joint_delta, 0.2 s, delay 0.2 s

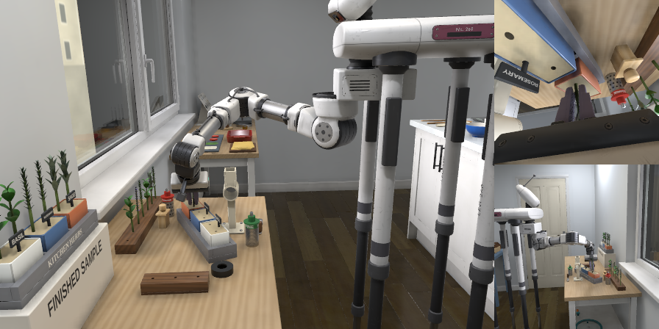R joints 37 102 -105 115 80 -103 155, 684 14 98, 11 -56 -82, 98 20 -1, 9. Torso joints 670. Base. Camera 320 1207 539, 15 -96 -25, -99 -15 -3

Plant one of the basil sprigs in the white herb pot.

R478542494499544519511501 T499 B500500500
